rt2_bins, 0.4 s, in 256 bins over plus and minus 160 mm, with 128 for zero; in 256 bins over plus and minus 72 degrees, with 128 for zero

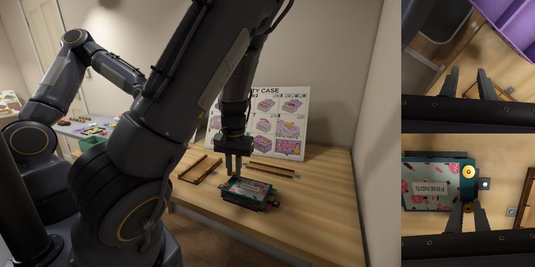R 421 -208 48, 0 0 -100, -10 99 0, 16. L 304 -7 85, 0 0 -100, 82 57 0, 30. Base. Camera -58 -430 369, 77 54 -33, 55 -83 -7

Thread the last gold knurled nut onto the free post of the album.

0 127 127 127 128 128 128 233 128 128 128 128 128 128 186 128 128 128
